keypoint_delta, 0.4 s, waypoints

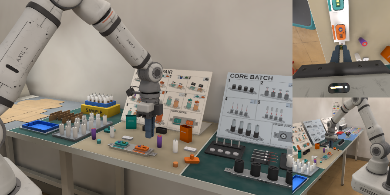R 14 329 890, 0 100 -1, 48 1 88, 9. Base. Camera 1208, 0 21 98, 100 0 0

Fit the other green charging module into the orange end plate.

R485531509501500505497499498
